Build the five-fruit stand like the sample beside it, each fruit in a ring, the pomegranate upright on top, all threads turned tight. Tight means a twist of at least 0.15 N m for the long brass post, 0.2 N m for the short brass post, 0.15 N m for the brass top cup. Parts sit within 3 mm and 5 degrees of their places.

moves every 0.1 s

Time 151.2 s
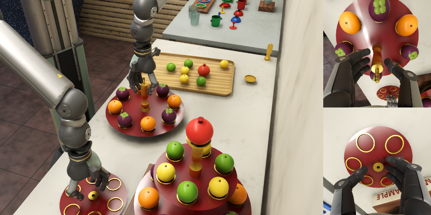C539 R444681381500600500566500575043t500468645i523529646m500529646r477529646e392562413 L480659477500600500584500446034t500526645i523476646m500475647r477476647e520557530

L500499501500444500500e499498498
L500500502500445500500
L501499501500445500500e500499500
L500500502500445501500e500500500
L500499502500444500500e500501500
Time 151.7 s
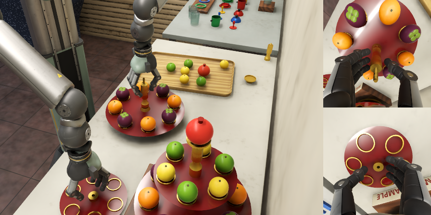C539 R444681381500600500566500575043t500468645i523529646m500529646r477529646e392562413 L480659477500600500593500536034t500526645i523476646m500475647r477476647e520557531

L500499502500444500500e500500500
L500499502500445500500e500499500
L500499502500445501500e500497499
L500500502500445501500
L500499502500445500500e500503501
